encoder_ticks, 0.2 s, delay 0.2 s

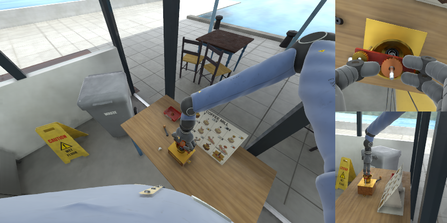R joints 95 11 -126 123 -57 -13 -54, 493 26 178, -1 1 -100, -34 -94 -1, 34, tips 0 -29 159, 15 27 161, -15 28 160. Torso joints 895. Camera 131 19 945, 61 19 -77, 29 -96 0
3130,2169,618,3444,1401,1895,1437,34,0,-29,159,15,27,161,-15,28,160,895

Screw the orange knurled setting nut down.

3130,2170,618,3444,1401,1895,1442,23,0,-23,159,15,21,160,-15,23,160,895
